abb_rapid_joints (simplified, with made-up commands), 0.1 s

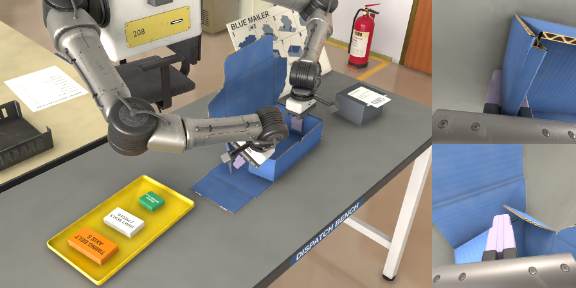R joints 64 9 -89 79 91 -98 -32, 419 16 888, -50 -9 -86, -84 -21 50, 0. L joints 43 64 -77 121 57 -76 -110, 361 305 852, 0 0 -100, 19 -98 0, 8. Torso joints 400. Base. Camera 1162 -639 1648, -65 50 -58, 62 78 -2
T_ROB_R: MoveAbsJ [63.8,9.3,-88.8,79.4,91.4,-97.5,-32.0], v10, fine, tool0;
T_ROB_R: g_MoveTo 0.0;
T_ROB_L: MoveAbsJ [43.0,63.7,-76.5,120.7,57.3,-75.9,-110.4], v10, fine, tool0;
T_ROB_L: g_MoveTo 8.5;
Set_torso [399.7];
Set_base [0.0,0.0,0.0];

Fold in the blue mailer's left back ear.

T_ROB_R: MoveAbsJ [62.0,14.7,-86.1,81.1,94.7,-97.2,-34.7], v300, fine, tool0;
T_ROB_L: MoveAbsJ [43.0,63.6,-76.6,120.6,57.4,-75.9,-110.4], v10, fine, tool0;
T_ROB_L: g_MoveTo 0.0;
Set_base [-0.2,0.0,0.0];
